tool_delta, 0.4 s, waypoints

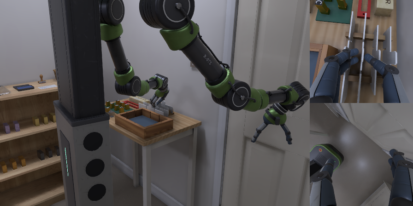R 511 522 1095, 6 99 15, 99 -4 -13, 126, tips 0 -75 146, 12 74 147, -12 74 147. L 3 564 1734, -37 84 40, 76 2 65, 13, tips 0 15 145, 12 -15 147, -12 -14 146. Base. Camera 639, 0 31 95, 100 0 0

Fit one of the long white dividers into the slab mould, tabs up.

R500500500500500500500 L500500501500500500489t500494500i500507500m500506500 B500500500
